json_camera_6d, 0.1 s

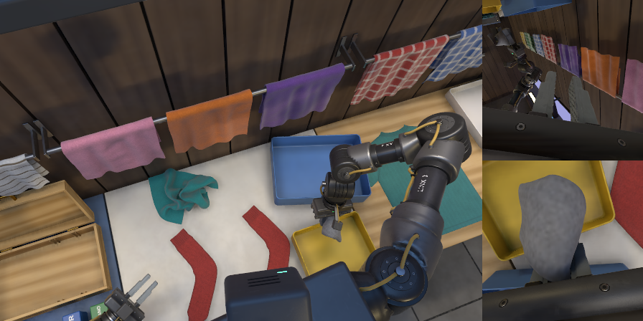R 274 196 1158, 1 61 79, -98 15 -10, 15. L -264 352 1041, 67 -68 31, -69 -72 -10, 19. Camera 1284, 0 -42 -91
{"right": {"position": [0.274, 0.196, 1.158], "rotation": [0.184, 0.779, -0.599, -0.983, 0.153, -0.103], "gripper": 0.015}, "left": {"position": [-0.264, 0.352, 1.041], "rotation": [-0.289, 0.146, 0.946, -0.686, -0.720, -0.099], "gripper": 0.019}}

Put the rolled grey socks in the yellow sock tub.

{"right": {"position": [0.302, 0.197, 1.167], "rotation": [0.260, 0.770, -0.583, -0.966, 0.197, -0.170], "gripper": 0.011}, "left": {"position": [-0.264, 0.352, 1.041], "rotation": [-0.288, 0.146, 0.946, -0.687, -0.720, -0.098], "gripper": 0.019}}
